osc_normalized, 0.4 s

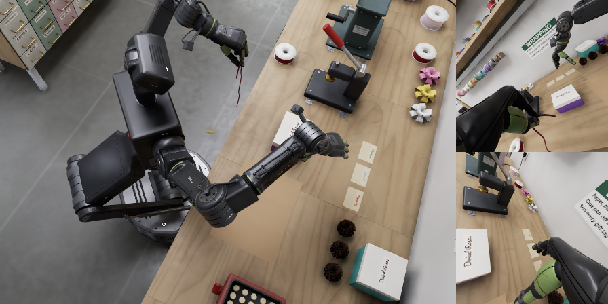R 480 -380 1072, 0 0 -100, 100 0 0, 96, tips 15 -12 123, 21 106 124, 4 106 125, -13 107 122, -28 104 102. L 332 -41 1174, 29 -19 -94, -78 52 -35, 0, tips 15 -38 126, 17 -51 125, 6 -45 63, -10 -43 56, -22 -42 51. Camera -4 -720 2062, 19 40 -90, 93 -35 4

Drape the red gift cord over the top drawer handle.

[0.000, 0.000, 0.000, 0.000, 0.000, 0.000, -1.00, 0.000, 0.000, 0.000, 0.000, 0.000, 0.000, 0.000, 0.000, 0.000, 0.000, 0.000, 0.000, 0.000, 0.000, 0.000, 0.082, -0.083, -0.055, 0.000, 0.000, 0.000, 1.00, 0.000, 0.000, 0.000, 0.000, 0.000, 0.000, 0.000, 0.000, 0.000, 0.000, 0.000, 0.000, 0.000, 0.000, 0.000]
